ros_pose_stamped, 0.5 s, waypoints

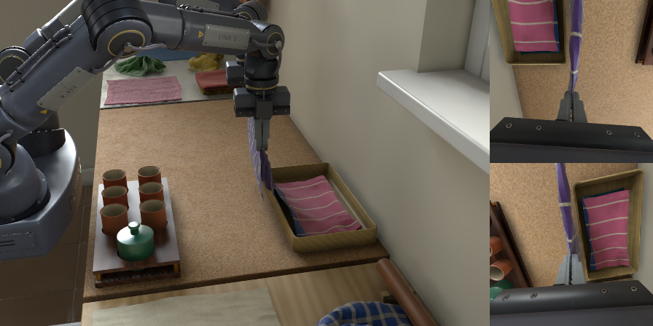R 582 -120 177, 0 0 -100, 100 -8 0, 2. L 593 66 178, 0 0 -100, -100 8 0, 2. Base. Camera 366 -1170 676, 15 88 -45, 98 -18 -1
right_pose: {position: {x: 0.5818, y: -0.1204, z: 0.1768}, orientation: {x: -0.733, y: -0.680, z: 0.002, w: 0.000}}
right_gripper: {position: 0.0020}
left_pose: {position: {x: 0.5934, y: 0.0659, z: 0.1782}, orientation: {x: 0.680, y: -0.733, z: 0.001, w: 0.002}}
left_gripper: {position: 0.0020}
base: {forward: 0.0000, left: 0.0000, turn_left: 0.000}

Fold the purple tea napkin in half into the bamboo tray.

right_pose: {position: {x: 0.5869, y: -0.1272, z: 0.1773}, orientation: {x: -0.732, y: -0.681, z: -0.004, w: -0.006}}
right_gripper: {position: 0.0041}
left_pose: {position: {x: 0.5974, y: 0.0587, z: 0.1786}, orientation: {x: 0.681, y: -0.732, z: 0.005, w: -0.006}}
left_gripper: {position: 0.0039}
